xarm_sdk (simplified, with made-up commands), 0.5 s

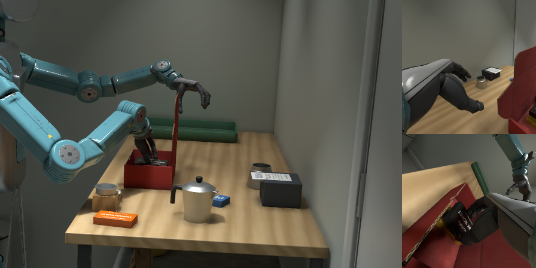R 541 -34 65, 36 7 -93, 20 97 15, 55, tips 16 11 125, 22 81 125, 4 81 126. L 698 143 212, -1 -67 -74, -85 40 -35, 70, tips 15 -4 124, 21 -90 125, 4 -89 125. Base. Camera 297 -1983 548, 20 96 -19, 98 -19 6
right.set_servo_cartesian([540.8, -33.9, 64.8, 171.0, 19.7, 165.2])
right.set_gripper_position(490)
right.move_thumb(15.5, 10.8, 124.7)
right.move_index(21.6, 81.1, 125.4)
right.move_middle(4.2, 81.1, 125.7)
left.set_servo_cartesian([697.6, 143.0, 212.5, -154.7, -34.6, -130.4])
left.set_gripper_position(622)
left.move_thumb(15.3, -4.3, 124.4)
left.move_index(21.0, -89.6, 125.5)
left.move_middle(4.2, -89.4, 125.3)
base.move(0.0, 0.0, 0.0)

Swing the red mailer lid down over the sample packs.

right.set_servo_cartesian([540.2, -41.3, 130.1, 155.8, 20.0, 147.2])
right.set_gripper_position(519)
right.move_thumb(15.5, 8.8, 124.7)
right.move_index(21.6, 83.1, 125.5)
right.move_middle(4.2, 83.1, 125.7)
left.set_servo_cartesian([701.4, 132.5, 210.4, -154.6, -34.5, -130.4])
left.set_gripper_position(625)
left.move_thumb(15.4, -3.9, 124.4)
left.move_index(21.1, -89.0, 125.5)
left.move_middle(4.2, -89.2, 125.3)
base.move(0.2, 0.1, 0.0)
